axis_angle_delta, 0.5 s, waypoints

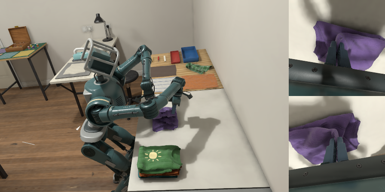R 467 -74 89, -25 -8 -96, 2 -100 8, 5. L 343 -77 87, 11 -9 -99, -1 100 -9, 6. Base. Camera 464 -1272 950, -12 85 -51, 99 5 -14

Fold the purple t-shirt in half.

right position: 0.3 -1.7 -3.1; rotation: -0.99 -0.07 0.12 3.3; gripper: 0.0
left position: 0.3 -1.6 -3.1; rotation: -1.00 0.05 0.02 3.6; gripper: 0.7
base: 0.0 0.0 0.0
